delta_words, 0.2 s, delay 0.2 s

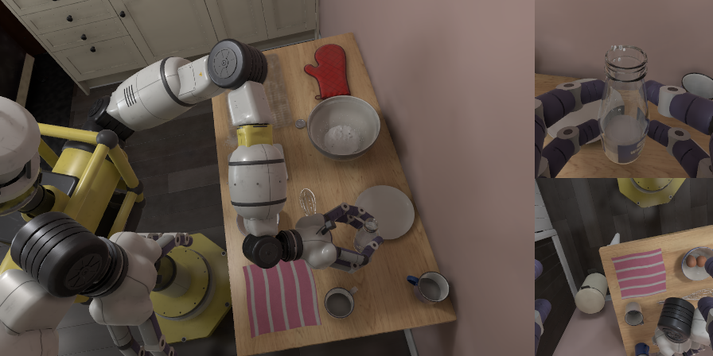R -326 759 123, 0 100 0, 4 0 100, 202, tips 29 -117 235, 29 116 235, -29 116 235, -29 -116 235. L 142 1077 332, 86 46 23, 26 -1 -96, 41, tips 30 34 233, 29 -33 233, -29 -43 234, -29 43 234. Camera 2014, -13 89 44, 99 14 0

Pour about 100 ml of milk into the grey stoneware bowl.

R right 0i500500500m500500500r500500500 L up 1 tipaway 0 close 15t500486496i500525492m500537487r500463487
